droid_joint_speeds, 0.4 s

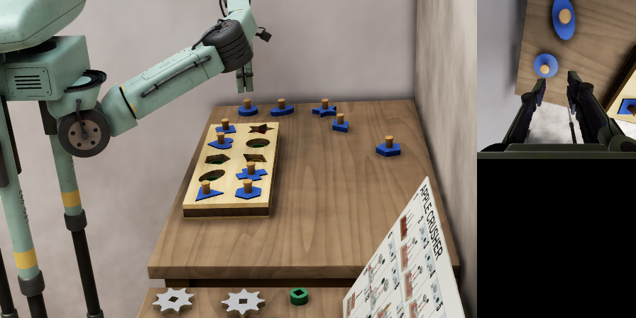R joints -23 109 -90 77 -71 95 81, 492 522 98, -1 -1 -100, 32 -95 1, 35. Torso joints 591. Base. Camera 830 -1421 751, -17 90 -41, 99 15 -8

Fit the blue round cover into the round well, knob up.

[-0.13, -0.10, -0.09, -0.15, -0.08, -0.07, -0.06, 0.71, 0.000, 0.000, 0.000, 0.000]
